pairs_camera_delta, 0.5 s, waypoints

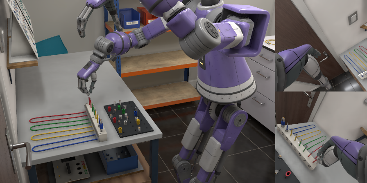R -224 0 1504, 1 89 45, -80 28 -54, 2, tips 14 38 124, 25 56 125, 6 55 124, -10 43 56. L -111 -187 989, 0 89 45, 94 -16 31, 96, tips 15 12 123, 21 -106 124, 4 -106 125, -13 -107 122. Base. Camera 773, -1 -89 -45

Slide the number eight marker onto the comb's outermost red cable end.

R: position x=+0 y=+7 z=+4 grip=-2 thumb thumb_x=+1 thumb_y=+9 thumb_z=-3 index index_x=-2 index_y=-5 index_z=-2 middle middle_x=+0 middle_y=-3 middle_z=-2 ring ring_x=+0 ring_y=+0 ring_z=+1 | L: position x=+0 y=+0 z=+0 | base forward=+0 left=+0 turn_left=+0.0
